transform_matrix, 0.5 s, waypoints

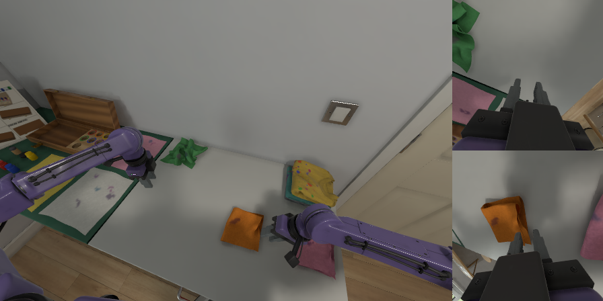R 336 -116 846, 10 46 -88, -19 -86 -47, 24. L 466 336 912, 0 0 -100, -100 -9 0, 30. Base. Head 6 46. Camera 131 8 1455, 69 7 -72, 10 -100 0
right matrix: 0.977 -0.188 0.103 0.336 -0.214 -0.863 0.458 -0.116 0.003 -0.469 -0.883 0.846; gripper: 0.024
left matrix: 0.089 -0.996 0.003 0.466 -0.996 -0.089 -0.002 0.336 0.002 -0.003 -1.000 0.912; gripper: 0.030
base: 0.000 0.000 0.000
head: 0.100 0.799

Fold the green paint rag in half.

right matrix: 1.000 0.011 0.030 0.331 -0.002 -0.918 0.398 -0.138 0.031 -0.397 -0.917 0.898
left matrix: 0.089 -0.996 0.004 0.466 -0.996 -0.089 -0.002 0.336 0.002 -0.004 -1.000 0.912
